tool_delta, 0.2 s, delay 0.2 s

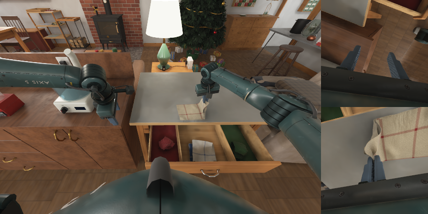R 263 464 517, 20 97 12, -98 20 -4, 3. L -188 378 328, -2 98 21, 10 21 -97, 62. Base. Head 0 45. Camera 1319, 0 71 71, 100 0 0

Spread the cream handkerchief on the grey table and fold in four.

R500538496514500499498 L500500500 B500500500
